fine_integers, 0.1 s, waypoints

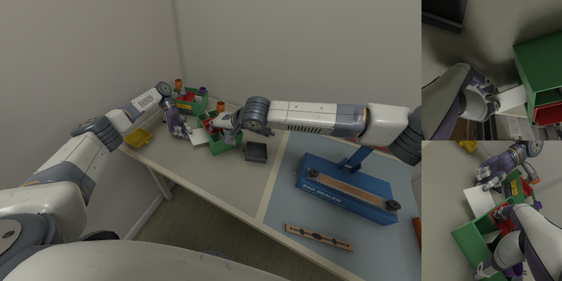R 537 70 88, 17 -3 -98, 45 89 5, 96, tips 15 -10 124, 24 103 125, 6 103 125, -10 40 66, -22 39 60. L 553 219 54, -54 -84 -10, 7 -16 98, 0, tips 15 -38 124, 24 -51 125, 6 -52 125, -10 -43 56, -22 -42 51. Base. Head 14 49. Camera 123 19 537, 64 16 -75, 24 -97 0
53700,7039,8767,6888,28854,129,9600,1471,-961,12377,2364,10335,12476,563,10318,12527,-977,3983,6645,-2152,3876,5992,55338,21861,5419,16642,-3603,-5393,0,1525,-3783,12369,2401,-5110,12549,639,-5152,12488,-1002,-4298,5581,-2209,-4228,5092,0,0,0,2401,8512

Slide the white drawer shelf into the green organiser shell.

53724,6658,7561,6950,29028,-518,9445,1460,-978,12410,2443,10128,12565,593,9901,12679,-978,3985,6657,-2134,3877,6007,55848,21470,5154,16642,-3457,-5281,0,1715,-5023,12004,2200,-4504,12311,570,-4638,12193,-1013,-4321,5573,-2173,-4228,5082,-8,-24,0,2384,8511
